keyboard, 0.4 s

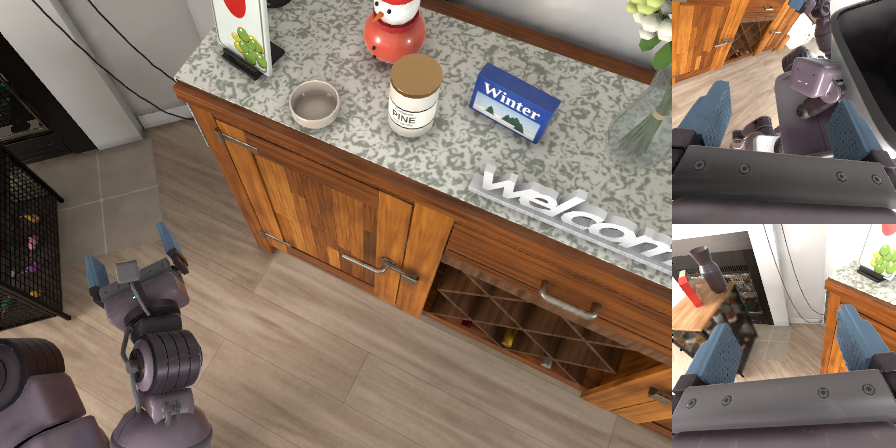R -320 689 274, -44 11 89, 90 -4 44, 94. L -945 617 274, 98 18 -1, 7 -42 -91, 94. Camera 1805, -5 91 41, 100 5 0

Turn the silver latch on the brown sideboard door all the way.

R> d5 f5 w2 e1 j1
